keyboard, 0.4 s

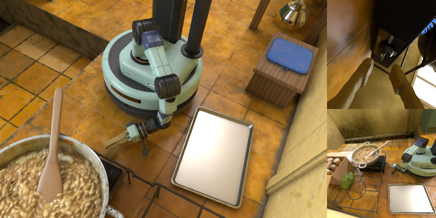R -139 858 410, -90 23 -38, -12 -95 -28, 30. Camera 924, 6 82 56, 100 -8 0

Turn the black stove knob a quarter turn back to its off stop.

> a30 f9 s14 x10
